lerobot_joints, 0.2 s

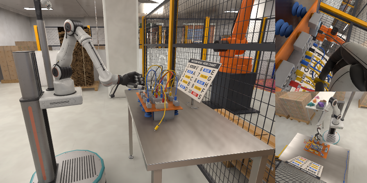R joints 48 25 123 -44 -75 -29, 632 -332 1072, 84 -49 -25, 51 86 4, 0, tips 26 50 154, 26 78 157, 9 64 89, -14 61 80, -31 60 73. Torso joints 588. Base. Camera 205 -1385 1368, 31 91 -28, 95 -32 -1
{"j1.pos": 48.0, "j2.pos": 25.1, "j3.pos": 122.9, "j4.pos": -43.6, "j5.pos": -75.3, "j6.pos": -29.1, "grip.pos": 0, "thumb_x.pos": 26.2, "thumb_y.pos": 50.4, "thumb_z.pos": 154.3, "index_x.pos": 26.1, "index_y.pos": 77.6, "index_z.pos": 156.8, "middle_x.pos": 9.4, "middle_y.pos": 63.7, "middle_z.pos": 88.9, "ring_x.pos": -14.1, "ring_y.pos": 60.8, "ring_z.pos": 79.5, "little_x.pos": -31.4, "little_y.pos": 59.8, "little_z.pos": 72.5, "t1.pos": 587.9, "forward.pos": 0.0, "left.pos": 0.0, "turn_left.pos": 0.0}

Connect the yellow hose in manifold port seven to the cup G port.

{"j1.pos": 48.0, "j2.pos": 25.0, "j3.pos": 122.9, "j4.pos": -43.6, "j5.pos": -75.3, "j6.pos": -29.1, "grip.pos": 0, "thumb_x.pos": 29.9, "thumb_y.pos": 72.5, "thumb_z.pos": 143.1, "index_x.pos": 31.1, "index_y.pos": 55.7, "index_z.pos": 142.0, "middle_x.pos": 9.4, "middle_y.pos": 63.7, "middle_z.pos": 89.4, "ring_x.pos": -14.3, "ring_y.pos": 61.1, "ring_z.pos": 79.0, "little_x.pos": -30.5, "little_y.pos": 58.9, "little_z.pos": 73.5, "t1.pos": 588.0, "forward.pos": 0.0, "left.pos": 0.1, "turn_left.pos": 0.0}
